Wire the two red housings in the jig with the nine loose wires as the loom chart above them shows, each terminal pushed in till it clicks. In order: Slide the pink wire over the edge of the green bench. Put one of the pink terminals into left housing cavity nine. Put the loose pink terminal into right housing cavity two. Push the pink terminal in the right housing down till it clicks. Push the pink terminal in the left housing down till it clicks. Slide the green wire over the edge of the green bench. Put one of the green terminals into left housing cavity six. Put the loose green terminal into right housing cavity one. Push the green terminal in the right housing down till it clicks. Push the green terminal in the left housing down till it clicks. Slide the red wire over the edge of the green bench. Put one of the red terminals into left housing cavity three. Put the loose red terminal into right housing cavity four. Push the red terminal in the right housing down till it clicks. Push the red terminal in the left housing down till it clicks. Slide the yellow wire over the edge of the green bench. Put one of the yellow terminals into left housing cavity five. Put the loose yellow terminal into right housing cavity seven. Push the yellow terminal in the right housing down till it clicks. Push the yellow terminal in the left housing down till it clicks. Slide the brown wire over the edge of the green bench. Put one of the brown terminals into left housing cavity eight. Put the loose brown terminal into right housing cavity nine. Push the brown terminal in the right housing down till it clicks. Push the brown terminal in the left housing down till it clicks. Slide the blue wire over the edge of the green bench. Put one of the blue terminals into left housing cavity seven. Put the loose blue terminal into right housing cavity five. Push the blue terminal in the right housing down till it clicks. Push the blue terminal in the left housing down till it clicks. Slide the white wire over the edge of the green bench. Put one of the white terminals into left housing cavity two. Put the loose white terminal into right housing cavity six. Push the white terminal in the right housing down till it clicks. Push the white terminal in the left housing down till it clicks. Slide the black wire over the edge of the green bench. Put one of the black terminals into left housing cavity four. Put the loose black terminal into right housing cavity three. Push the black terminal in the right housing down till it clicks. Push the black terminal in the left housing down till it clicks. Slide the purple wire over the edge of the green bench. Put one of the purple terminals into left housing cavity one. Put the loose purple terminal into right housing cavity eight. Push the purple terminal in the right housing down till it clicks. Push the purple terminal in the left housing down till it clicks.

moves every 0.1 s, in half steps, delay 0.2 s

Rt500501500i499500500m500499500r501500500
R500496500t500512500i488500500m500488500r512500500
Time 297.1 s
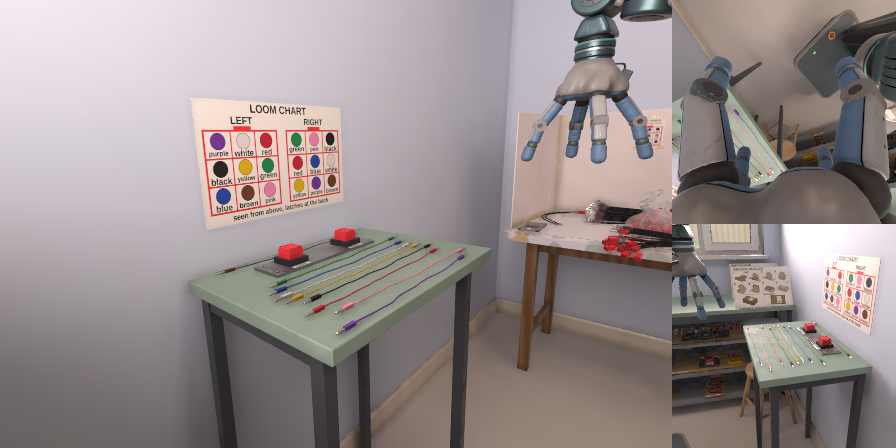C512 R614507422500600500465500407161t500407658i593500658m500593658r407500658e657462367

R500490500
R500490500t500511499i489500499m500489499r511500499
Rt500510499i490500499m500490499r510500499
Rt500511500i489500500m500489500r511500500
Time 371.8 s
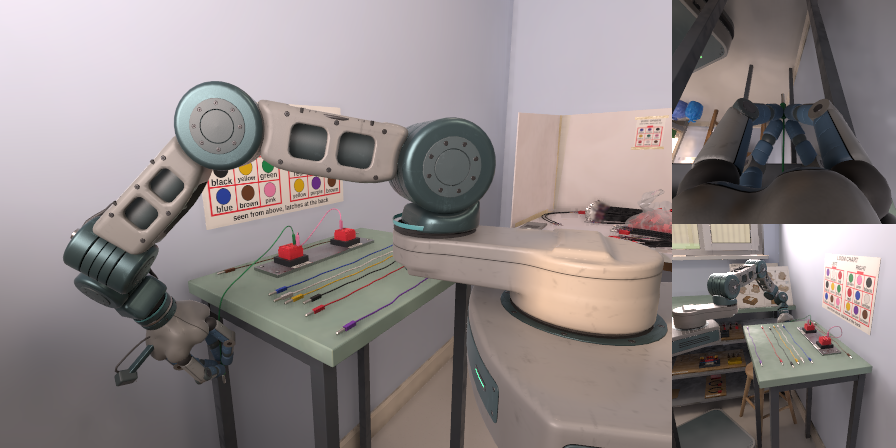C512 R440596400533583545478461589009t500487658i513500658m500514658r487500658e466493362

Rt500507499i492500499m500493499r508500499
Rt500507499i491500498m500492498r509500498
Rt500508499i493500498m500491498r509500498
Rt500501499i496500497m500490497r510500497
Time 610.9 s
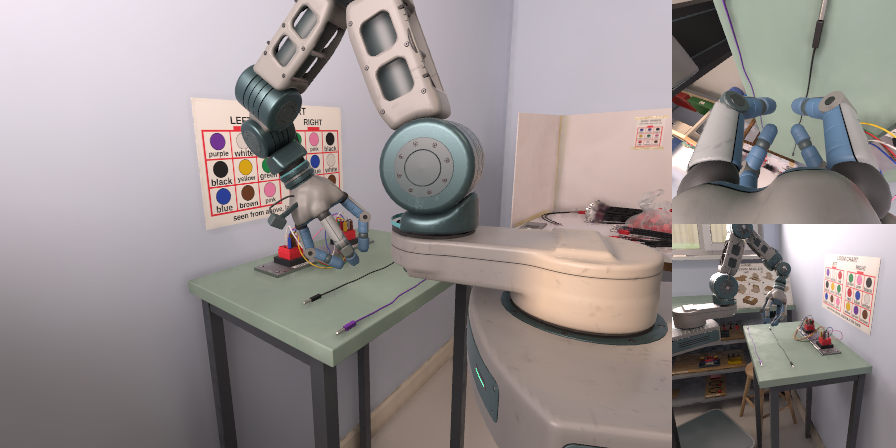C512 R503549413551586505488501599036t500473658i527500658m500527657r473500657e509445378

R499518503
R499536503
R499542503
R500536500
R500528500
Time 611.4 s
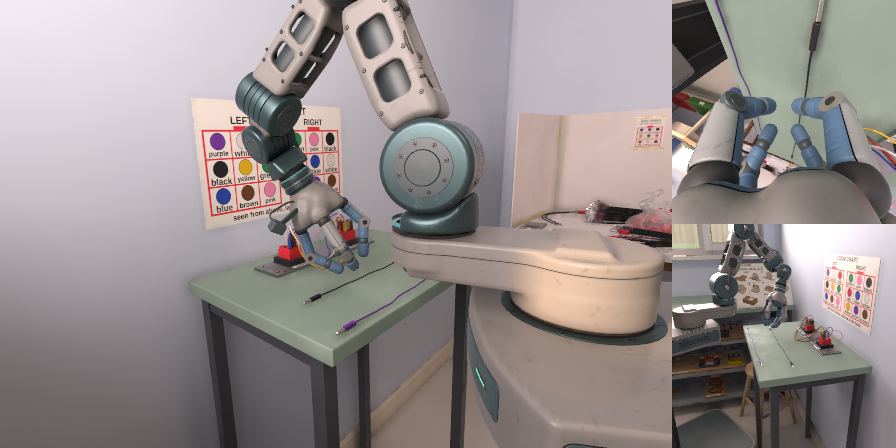C512 R503555414551586505488501599036t500473658i527500658m500527657r473500657e505447380

R497520499
R490510489
R478502476
R466500461i504500501
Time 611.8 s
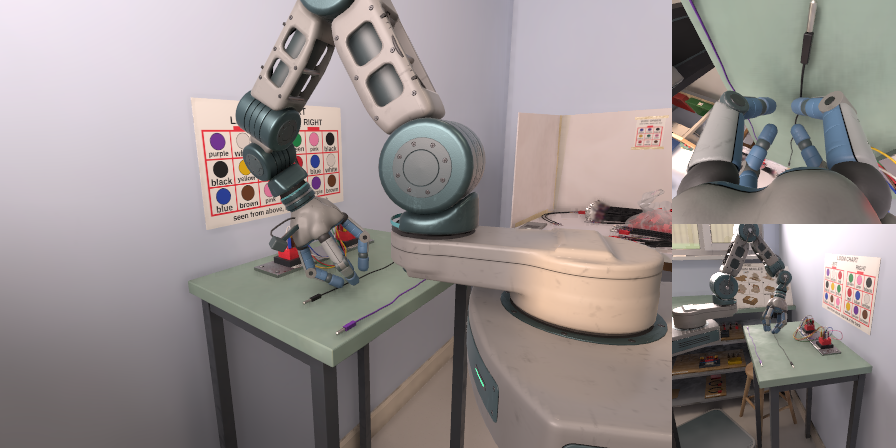C512 R502559413551586505488501599036t500473658i525500657m500527657r473500657e502448381

R459502453i505500501
R457502452i505500501
R457500454i506500502
R457500454i507500502
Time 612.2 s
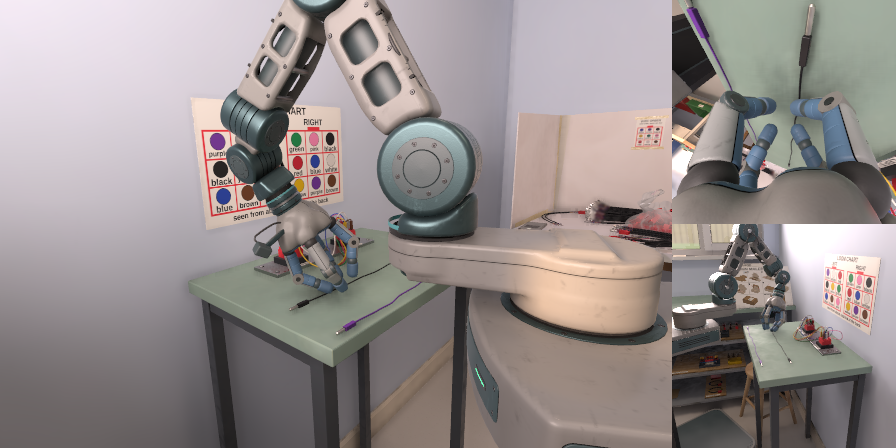C512 R495560405551586505488501599036t500473658i524500656m500527657r473500657e498449375

R460502455
R460502455i507500502
R460502455i507500503
R460502455i508500503
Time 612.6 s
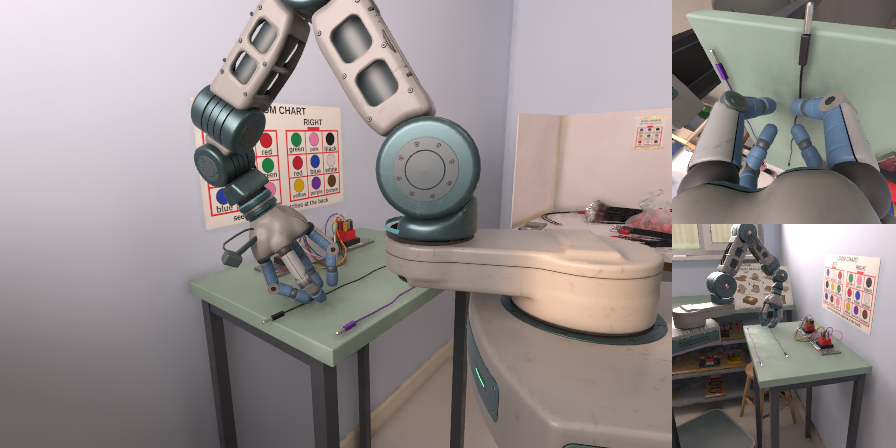C512 R486559395551586505488501599036t500473658i525500656m500527657r473500657e494450369

R461502457
R469502467i509500503
R478500476
R485494482
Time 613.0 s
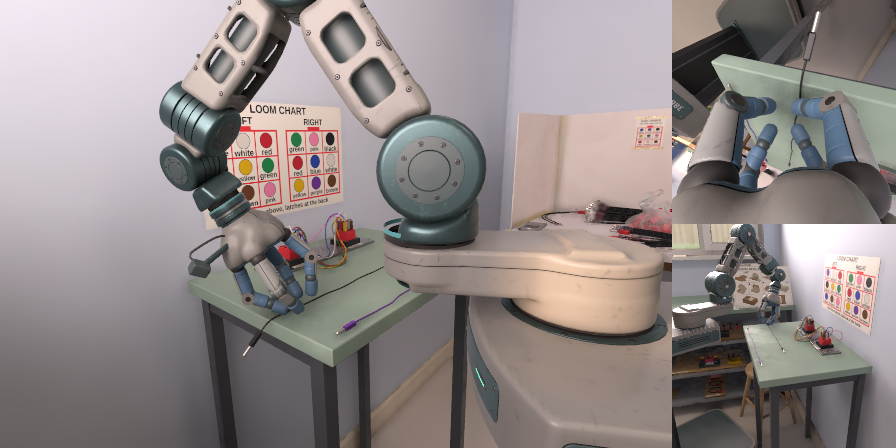C512 R477559385551586505488501599036t500473658i525500656m500527657r473500657e490452364

R486488486t500504500i501500502m500496500r503500500
R480488482506500504500t500510496i486500495m500486494r514500494
R471492474515498507500t500503500i494500499m500497500r503500500
R466502466525498510500t500511495i481500491m500484493r516500493
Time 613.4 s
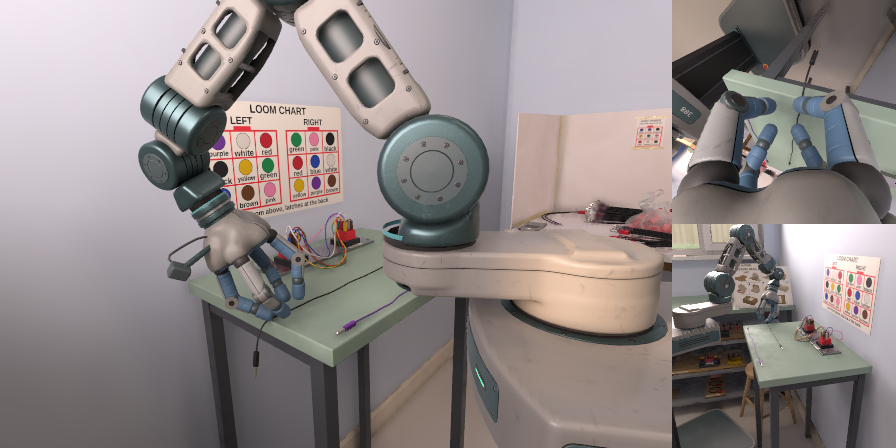C512 R474558382550586506488501599032t500475658i529500659m500526657r474500657e489452361

R462512465530498512500t500497501i502500501m500504502r495500502
R462516465533496515500t500497502i504500502m500505503r495500503
R462516467533496515500
R471514472528498511500
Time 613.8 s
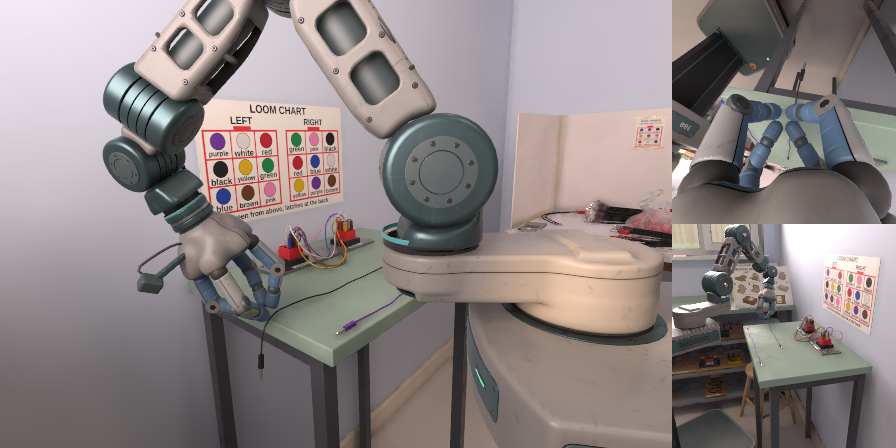C512 R466559376543587523488481597017t500481655i517500654m500517654r483500654e487453349

R479510482518498508500
R488504492510498505500
hold
hold
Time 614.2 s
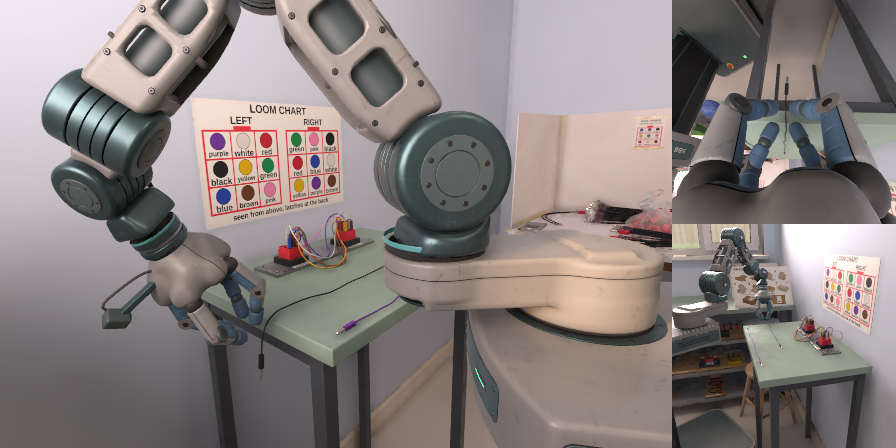C512 R460561371536585539488463592028t500477658i523500657m500523658r477500658e484455340

hold
R503514503498500501500
R504530505496500501500
R505544509497500503500
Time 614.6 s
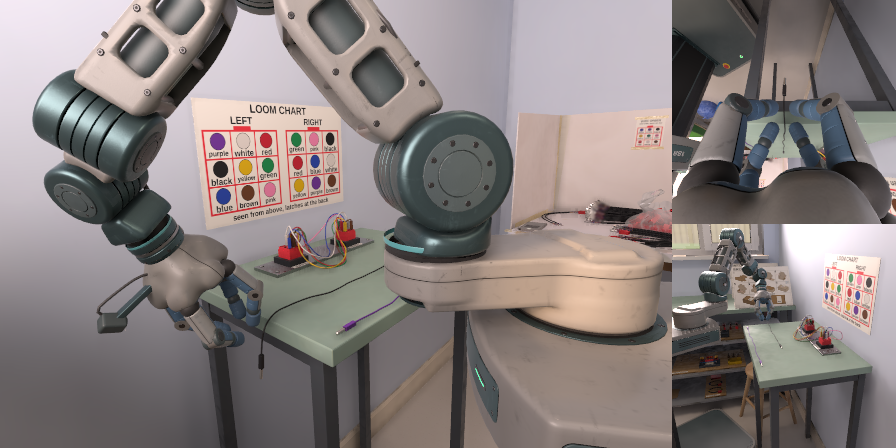C512 R460561371535585539488462592028t500477658i523500657m500524658r477500658e483455340

R505550509495500504500
R509550512495500504500
R512542515497500503500
R517528517
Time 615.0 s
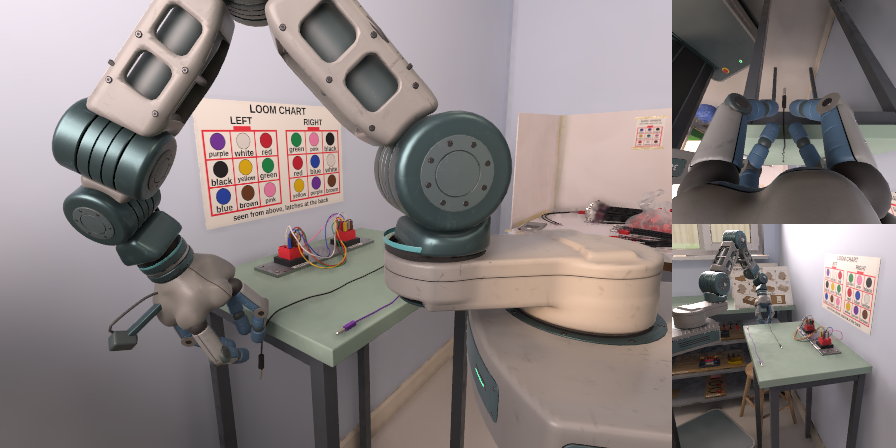C512 R461571372534587537489465593028t500477658i523500657m500524658r477500658e479459343

R517516517t500506500i496500500m500494500r505500500
R514508516498500501500
R509504512t500506500i495500501m500494500r506500500
Rt500506500i495500501m500494500r506500500
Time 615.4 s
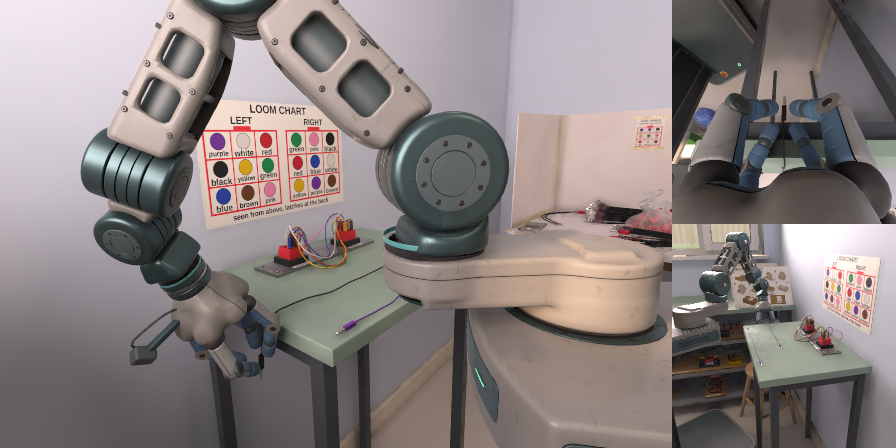C512 R464577376533587536489465593023t500480658i522500657m500521658r479500658e478459346

Rt500506500i495500500m500494500r506500500
Rt500506500i494500500m500494500r506500500
Rt500506499i494500499m500494499r506500499
Rt500502499i494500499m500496499r506500499
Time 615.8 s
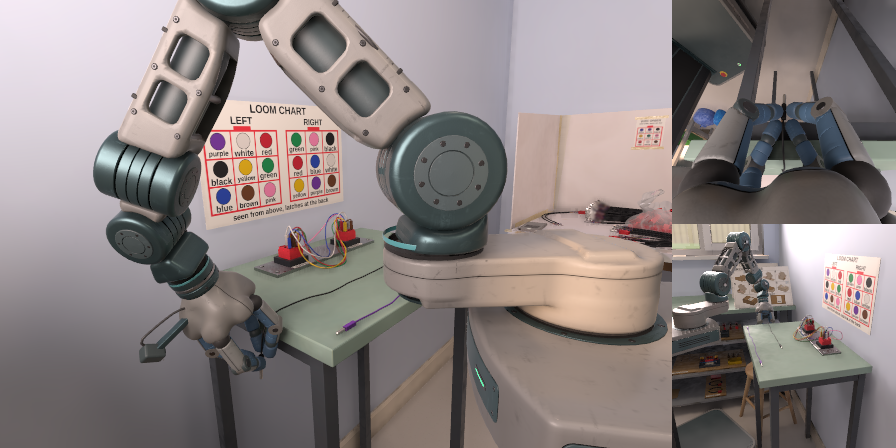C512 R465577377533587536489466593008t500487658i516500658m500514658r486500658e478459346

Ri494500499m500499499r506500499
R500496500500498500500i494500499r504500499
R499480498500492500500i498500499m500498499r503500499
R499458496503482501500t500507497i491500495m500490495r510500494
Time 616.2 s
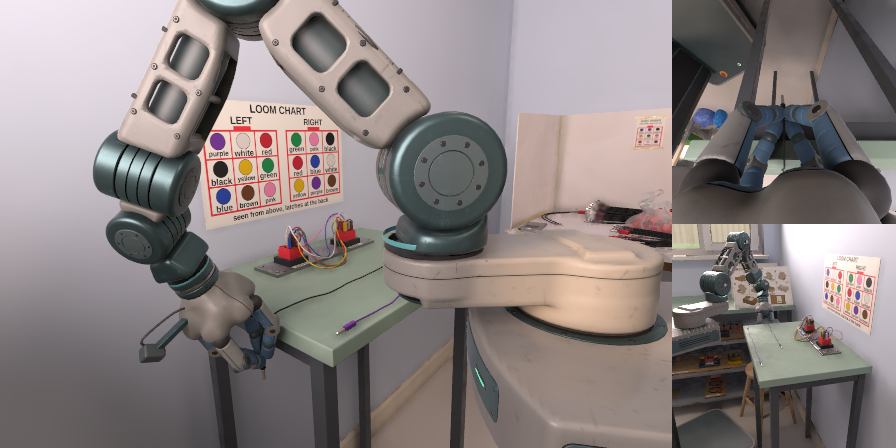C512 R465577377533587536489466593006t500488658i512500658m500513658r488500659e479459346

R497434492503472501500
R494418489503466501500t500506497
R495410491502462499500
R497406492502458499500
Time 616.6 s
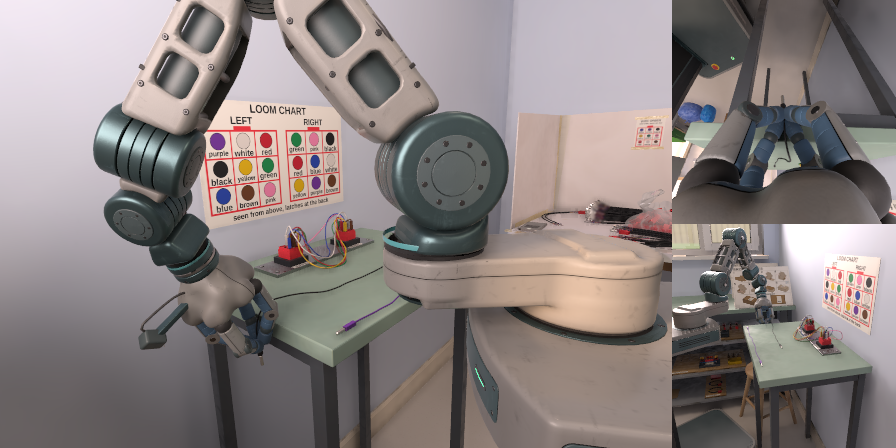C512 R464566376526587541475465590002t500490657i511500658m500511657r489500658e489451343

R499400492504452499500
R500394494504446500500
R500394496504444500500m500492496
R499398498506444500500
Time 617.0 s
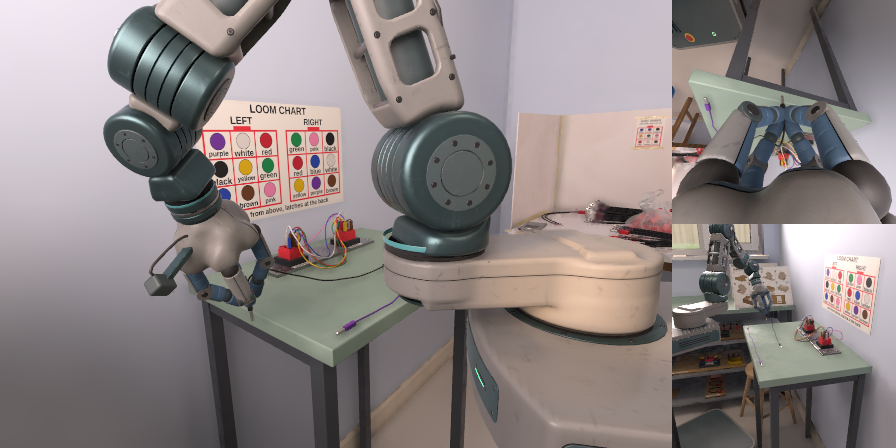C512 R463545374510587549446463576002t500490657i511500658m500511657r489500658e511442343

R499400498506444498500
R499402496504444499500
R501404497504446500500e579514547
R500404500504444500500
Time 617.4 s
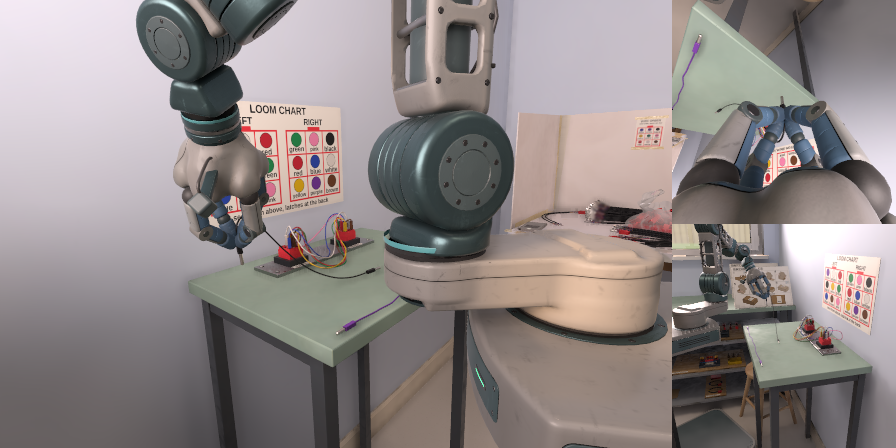C512 R462523374488585551420461546002t500490657i511500658m500511657r489500658e533441350

R498404501504444500500
R499402498504444500500
R499402498506444500500
R498402501506444500500
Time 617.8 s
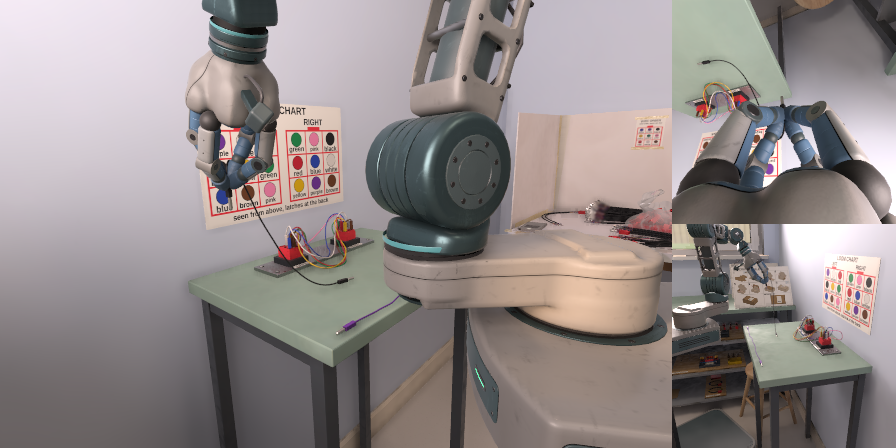C512 R462502373466584543409459509002t500490657i511500658m500511657r489500658e547446359

R498400501504444500500
R499402503503444501500
R504430518504444499500
R511466536503448497500
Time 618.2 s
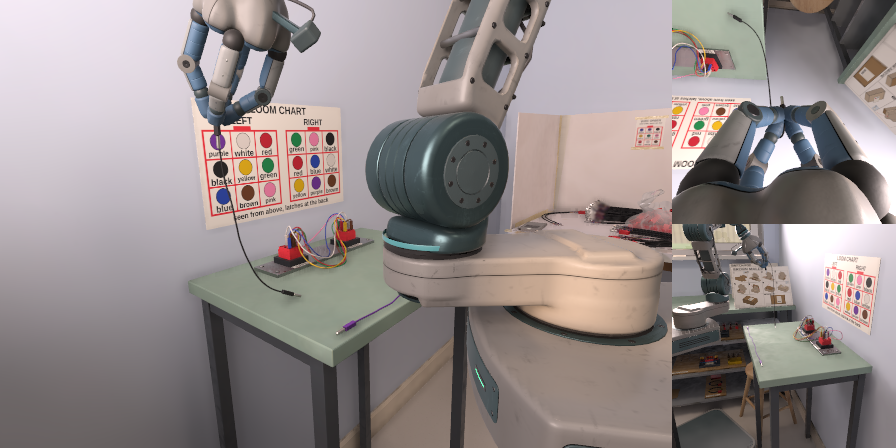C512 R461481372451583528414459470002t500490657i511500658m500511657r489500658e552448361

R519510551502460495500
R522544554502472493500e569504594
R524562553500478494500e576494574
R529568551499478492500e570482545
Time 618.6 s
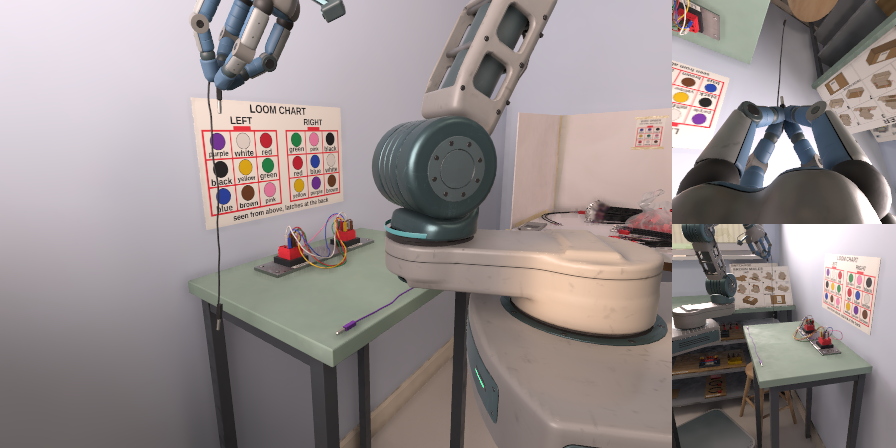C512 R464478380447584513428463442002t500490657i511500658m500511657r489500658e562449376

R534572551497476492500
R531578555497474492500
R531582561497474491500
R529582568497474491500
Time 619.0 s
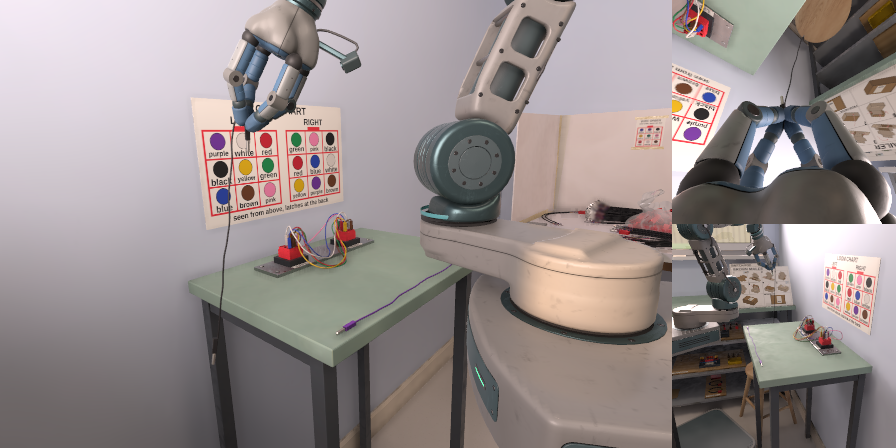C512 R470495393451587504438468429002t500490657i511500658m500511657r489500658e573445381

R526580576499474492500
R518570583499474492500
R510558590499476492500
R501544600501478491500
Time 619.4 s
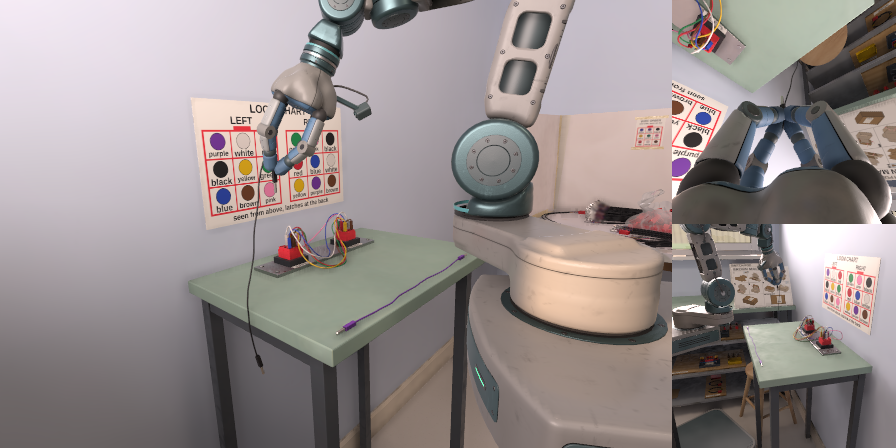C512 R476511409458590494451472418002t500490657i511500658m500511657r489500658e567441384

R494532605501478491500
R486522606502480493500
R482518602502482493500
R479520593502484495500
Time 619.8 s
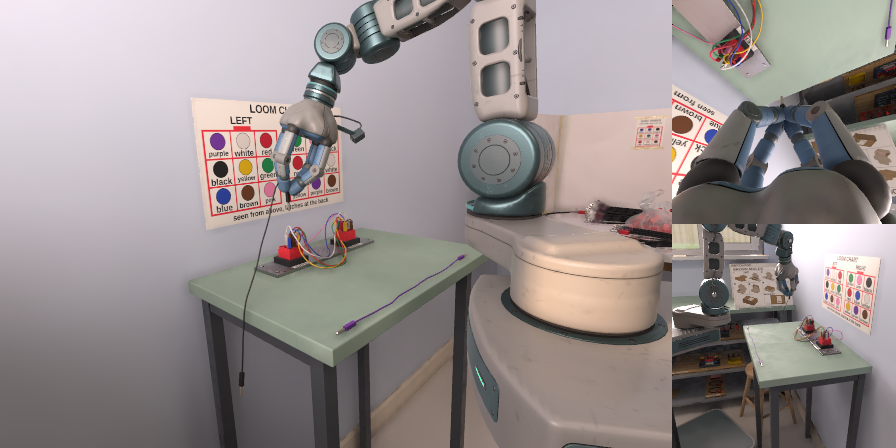C512 R475518428465593488462474411002t500490657i511500658m500511657r489500658e552442399

R477526577501488497500
R479528548
R486522520
R493510505
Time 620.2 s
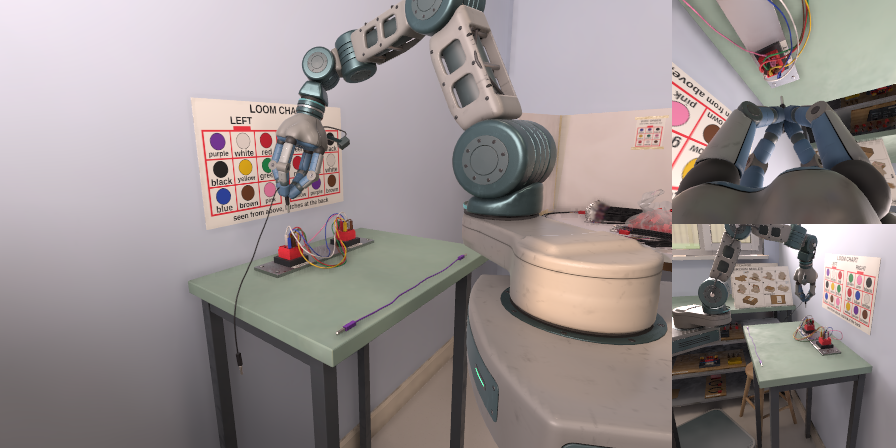C512 R471524447469594484471475407002t500490657i511500658m500511657r489500658e541449413

hold
hold
hold
hold
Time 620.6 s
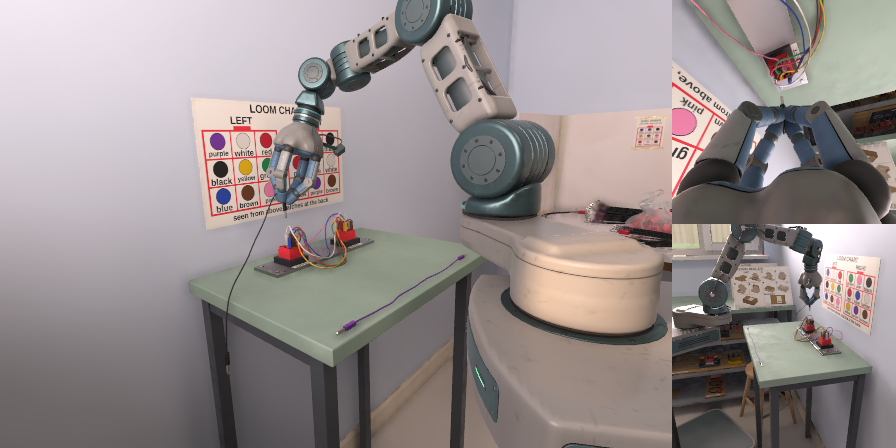C512 R470526448469594485471476407002t500490657i511500658m500511657r489500658e541449413

hold
hold
hold
hold
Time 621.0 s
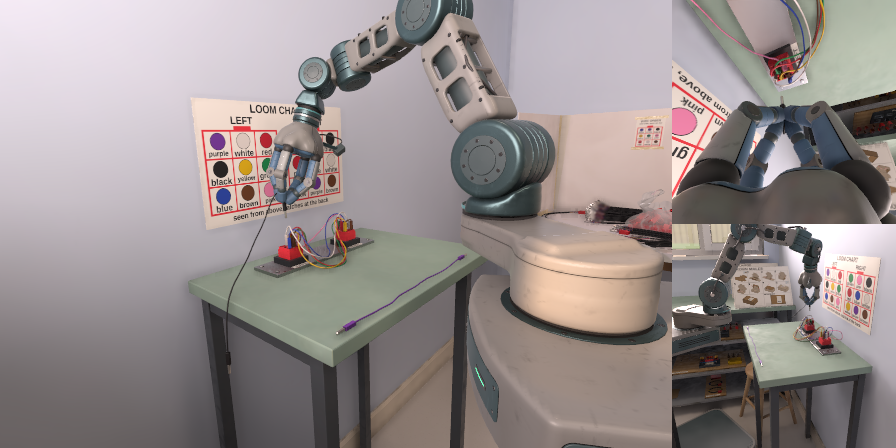C512 R470526448469594485471476407002t500490657i511500658m500511657r489500658e541449413

hold
hold
hold
hold
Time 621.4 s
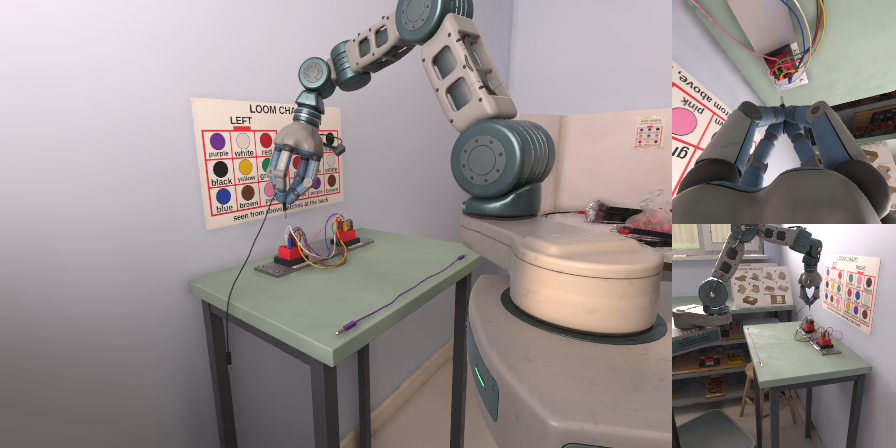C512 R470526448469594485471476407002t500490657i511500658m500511657r489500658e541449413

R487520494495500487500
R478540491492502477500
R480552492494502483500
R495550498
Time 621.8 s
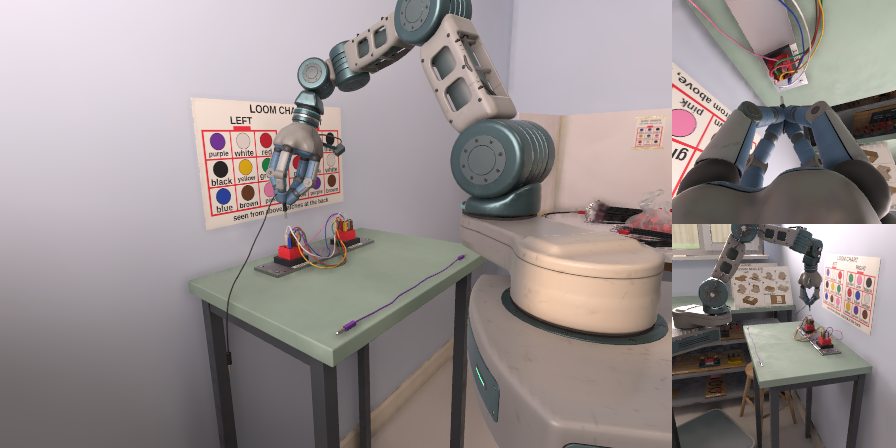C512 R469528447474595483469475408002t500490657i511500658m500511657r489500658e535452415

R506542500
R505536502
R503528501
R503520501
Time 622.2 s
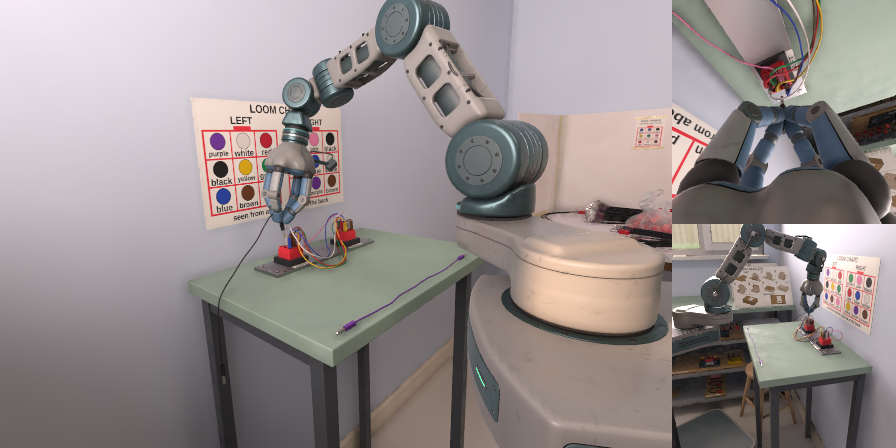C512 R467539446479596481468475409002t500490657i511500658m500511657r489500658e532454417

R503516501
R503516501
hold
hold
